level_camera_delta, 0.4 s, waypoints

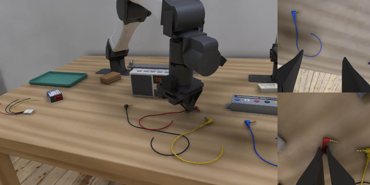R 108 306 571, -6 99 9, 62 11 -77, 11. L 298 192 412, -1 100 -4, 94 -1 -35, 75. Camera 318, -4 40 91, 100 10 0

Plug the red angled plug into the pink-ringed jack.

R488500516481503485499 L500500500
